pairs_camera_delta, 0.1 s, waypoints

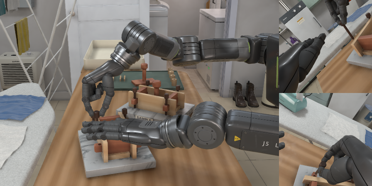R -111 48 864, -3 100 6, -100 -3 -4, 3, tips 16 34 124, 16 59 125, 7 45 63, -10 43 56, -22 41 51. L -37 143 749, -45 76 48, 81 57 -14, 29, tips 55 -104 74, 26 -141 101, 4 -155 100, -17 -145 97, -40 -123 85. Base. Camera 506, 0 -94 -35

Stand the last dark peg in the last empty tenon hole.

R: position x=+4 y=+9 z=+5 rotation rx=-0.5 ry=+0.0 rz=+0.2 grip=-3 thumb thumb_x=+1 thumb_y=+11 thumb_z=-4 index index_x=+1 index_y=-12 index_z=-4 middle middle_x=+0 middle_y=+0 middle_z=+0 ring ring_x=+0 ring_y=+0 ring_z=+0 little little_x=+0 little_y=+0 little_z=+0 | L: position x=+0 y=+0 z=+0 rotation rx=-0.2 ry=+0.7 rz=+0.4 grip=-1 index index_x=+0 index_y=-3 index_z=-4 middle middle_x=+0 middle_y=+0 middle_z=+0 little little_x=+0 little_y=+0 little_z=+1 | base forward=+0 left=+0 turn_left=+0.0
